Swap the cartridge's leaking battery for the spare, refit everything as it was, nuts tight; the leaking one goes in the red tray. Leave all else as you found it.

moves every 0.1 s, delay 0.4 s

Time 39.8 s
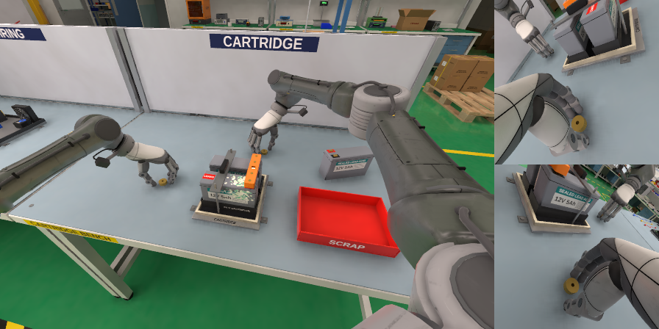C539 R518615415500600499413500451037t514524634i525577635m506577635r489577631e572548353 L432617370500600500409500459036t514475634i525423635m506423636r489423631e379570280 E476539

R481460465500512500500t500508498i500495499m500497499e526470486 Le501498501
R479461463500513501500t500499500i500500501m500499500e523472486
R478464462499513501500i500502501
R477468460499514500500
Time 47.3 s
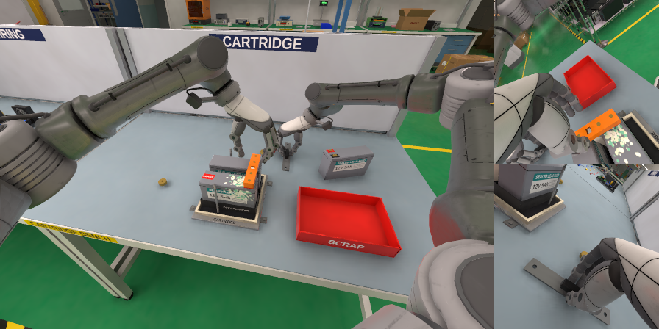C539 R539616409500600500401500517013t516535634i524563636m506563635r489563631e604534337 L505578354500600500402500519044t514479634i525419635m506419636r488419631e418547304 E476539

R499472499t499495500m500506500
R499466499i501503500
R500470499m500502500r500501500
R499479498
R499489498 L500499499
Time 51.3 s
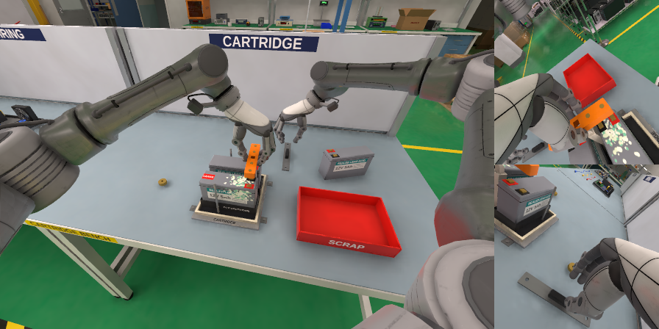C539 R539601409500600500401500517030t515527634i525574636m506574635r489574631e606529334 L505579354500600500402500519020t516467634i526431635m506432636r488432631e418548304 E476539

Lt505461482
Lt505462482i496522491m499513495
L499499498t505461482i498523491r501505498
Lt505460481i498524490
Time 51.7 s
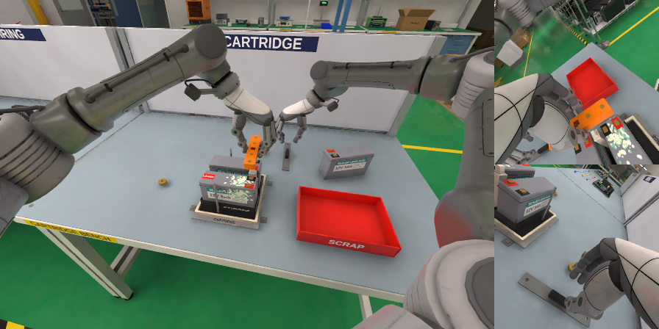C539 R539600409500600500401500517030t515527634i525574636m506574635r489574631e606528334 L505574354500600500402500519020t516468634i527432635m507432636r488432631e419544305 E476539

Rt499496501i500506501m500502501r500499500 Lt505460481
Rt497485502i501518502m500512502r499487492 Lt505460481
Rt495472501i501530501m501525502r500472474 Lt505460481m500513494
Rt495469498i500529498m501532499r501471452 Lt505460481
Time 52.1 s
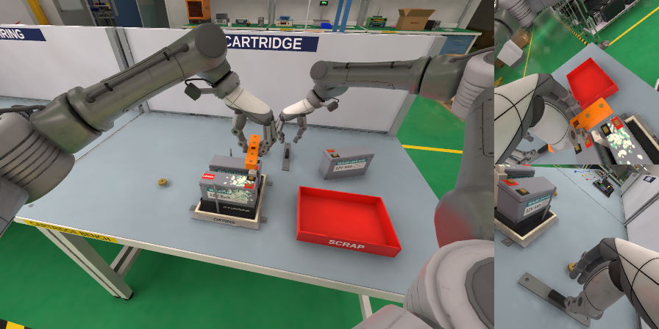C539 R539600409500600500401500517030t515527634i525574636m506574635r489574631e606528334 L505574354500600500402500519020t516467634i524431635m506432636r488433631e419544304 E476539

Rt497478497i500519497m500526498r502484456 Lt504460481
Rr501497474 Lt504460481
Rr500500490 Lt504460481
Rm500501500r500501495 Lt504460481
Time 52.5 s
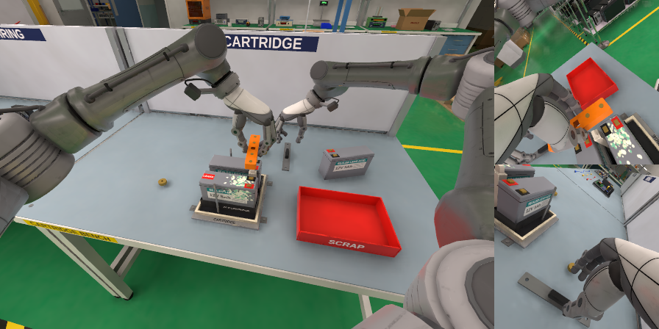C539 R539600409500600500401500517051t513518636i526587638m506582637r488564626e606528334 L505574354500600500402500519020t516467634i524431635m506432636r489432631e419544304 E476539

R499497498r500502496 L498499499t504462483i498523491m499512495r500504499
R499490498500499500500 L489499501t503466485i498521492m499511495
R497482496500497500500t501504501i500497501m500498500 L478498503t503468487i499519493m500510496r500503499
R491477489501493500500t501507501i500494501m500495500 L462498506t502470488i499518493
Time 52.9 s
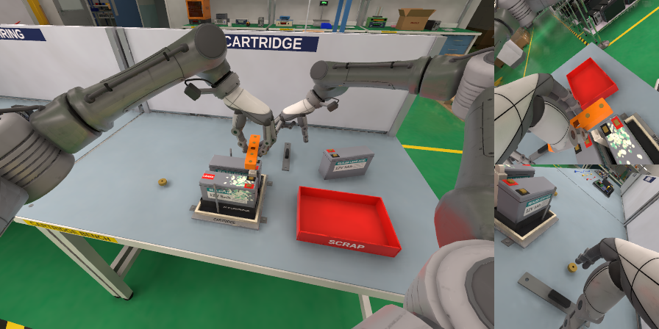C539 R539600409500600500401500517104t509490633i526612635m507613635r490542576e606528334 L505574354500600500402500519020t516467634i524431635m507432635r489432631e419544304 E476539

R485476481501488500500t501509500i500491500m500492500 L450498508t502472489i498517494m500509496
R481476476500484500500t502510500i500490500m500490500 L443498510t502473490i497516495
R478477474499481500500t502510500i500491499m500489500 L443498511t502473491i497515495m499509497r500503499e478501491
R477479472499480500500t502510500i500491500m500489500 L443499512t502474491e481498492
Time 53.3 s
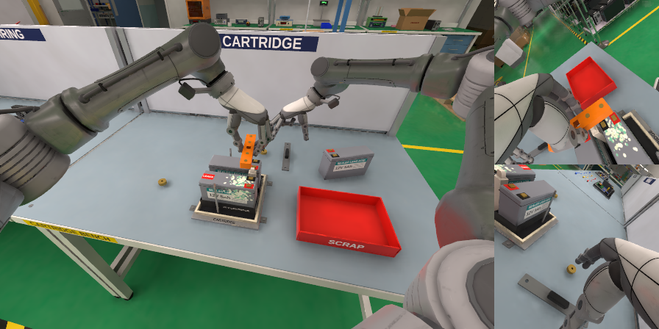C539 R538597408500600499401500515104t509491633i526611635m507612635r490544572e606527334 L500574355500600500402500519020t516468634i525431635m506432635r489432631e416544304 E476539

R477482471500480500500t502510500i500490500m500489500 L442498511500501500500t502474491m500508497e482497491
R477485471500480500500t502510500i500490500m500490500e487496508 L442498511t502474491
R477487472499480500500t501504500i500496500m500495500e485496509 L442498511t502474491
R477490472499480500500t500503500i500496500m500495500e484497510 L443499511t502474491
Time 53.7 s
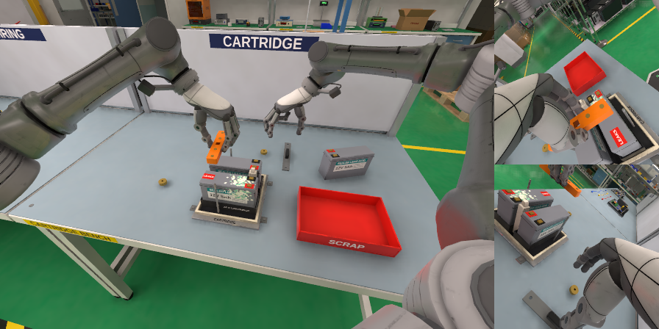C539 R533589402500600500400500498083t511502634i526600636m507602635r490544572e606525334 L482573359500600500402500519020t516468634i525431635m506432635r489432631e406546300 E476539

R477494472499480500500m500498500r500500499e483500511 L447499510t502474491i499515495
R477496472499480500500t500510499i499494499m500494499r500500497e483500510 L459498507t502474491
R478498471500480500500t500501500i500499500m500499500r500499500 L472498504t502474491
R478499471500480500500i500501500r500500501 L486499501t502474491
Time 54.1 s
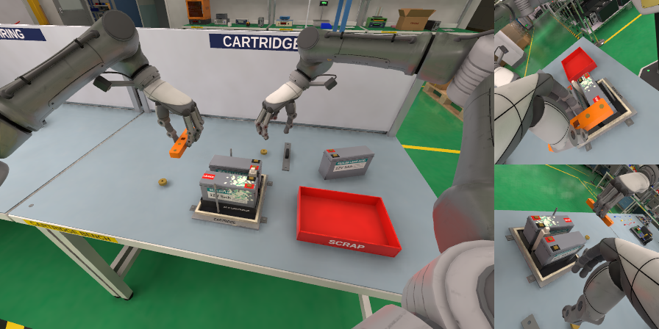C539 R523582389500600501406500467057t513515634i526587636m507588635r490544572e602522335 L456573365501600500402501520020t515468634i525431635m506432636r489432631e398545296 E476539

R477499472499480500500 L494499500t502474491
R477499472499480500500 Lt502474491
R477499472500480500500 Lt502474491
R477499472500480500500e475500511 Lt502474491
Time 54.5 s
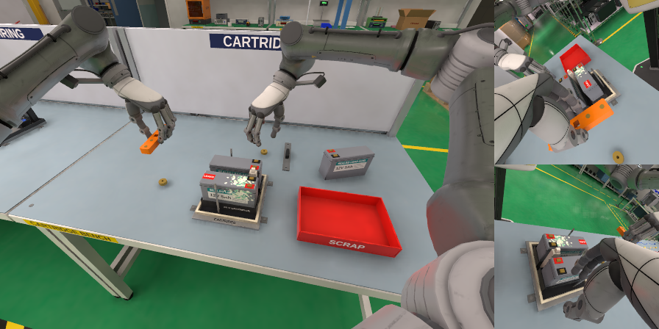C539 R514581378500600500419500441047t514520634i525583635m506583635r490543570e597522338 L438573368501600500402501520020t515468634i526431635m507432636r489432631e396543295 E476539

R477499472500481500500e473499511 Lt502474491
R477499471500480500500e472500511 Lt502474491
R477498472500480500500e471502511 Lt502474491
R479499474499482500500e472502510 Lt502474491
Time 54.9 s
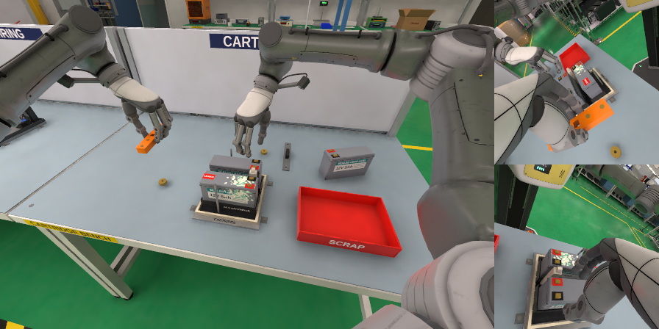C539 R506581368500600500436500423052t513517634i526585635m506585635r490544572e589522343 L437573369500600500402500519020t515468634i526432635m507432636r489432631e397543295 E476539

R482499478499485500500 Lt502474491
R488500484500489500500 Lt502474491
R493501490500494500500 Lt502474491
R497500494500497500500 Lt502474491
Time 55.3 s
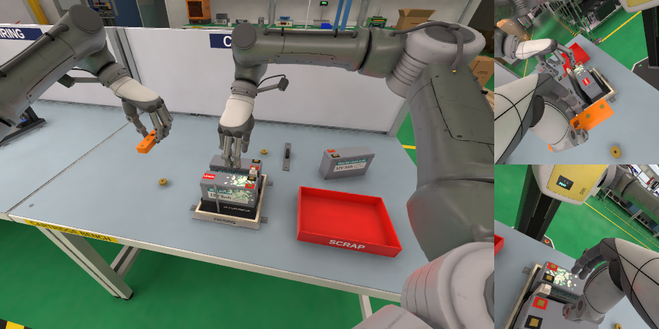C539 R495580356500600500464500407052t513517634i526585635m507585635r490544572e580522346 L437573369500600500402500519020t515468634i526432635m507432636r489432631e397543295 E476539

Lt502474491
R499499498 Lt502474491
Lt502474491r500502500
Lt502474491
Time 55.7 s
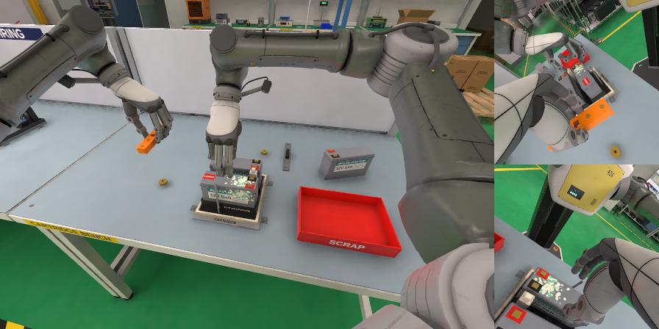C539 R490581349500600500480500402052t513517634i526585635m506585635r490544572e573522348 L437573369500600500402500519020t515468634i526432635m507432636r489432631e397543295 E476539

Lt502474491r500503499
R500501499 Lt502475491r500504499
R500510499 Lt502475491
R499520498 Lt502474491r500503499
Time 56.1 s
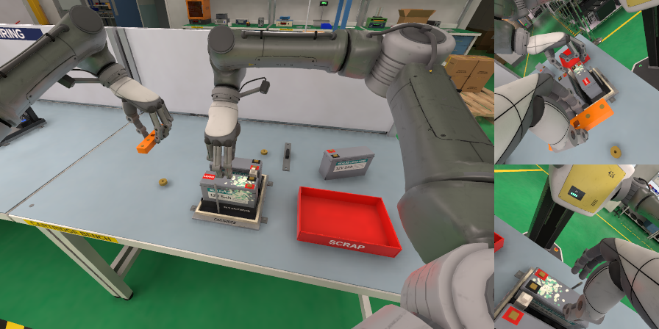C539 R490581349500600500481500402052t513517634i526585635m506585635r490544572e572522349 L437573369500600500402500519020t515468634i526431635m507432636r489431631e397543295 E476539

R499528498 Lt502474491
R499530498e496513504 Lt502475491i497515495
R500524498 Lt502475491
R500514498 Lt502475491
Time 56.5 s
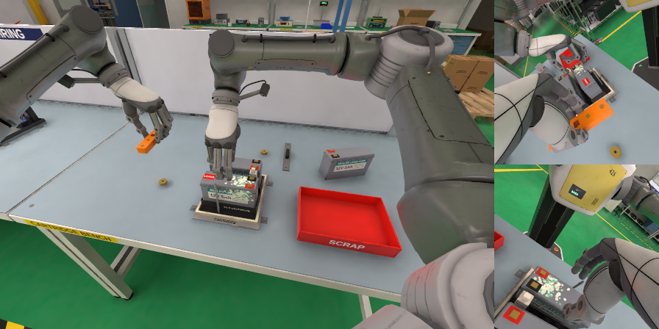C539 R490584349500600500481500402052t513517634i526585635m506585635r490544572e572523349 L437573369500600500402500519020t515468634i526432635m507432636r489432631e397543295 E476539

R500506499 Lt502475491
Lt502475491
Lt502475491
Rt500502500i500498500m500498500 L500499498t502475491
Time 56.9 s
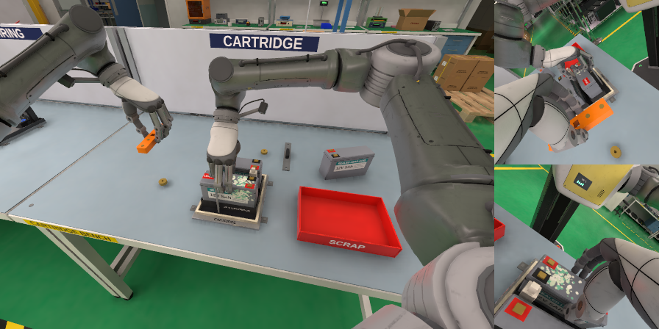C539 R489594348500600500481500402052t513517634i526585635m506585635r490544572e572528350 L437573369500600500402500519020t515468634i525431635m507432636r489432631e397543295 E476539

Rt501505500i500495500m500495500 Lt502475491
R500500498t501504500i500492500m500492500 Lt502475491
Rt500499500i500495500m500495500 Lt502475491
Rt501513498i499495499m500495498r500500499 Lt502475491
Rt504539489i498484496m500485494r500500497 Lt502475491
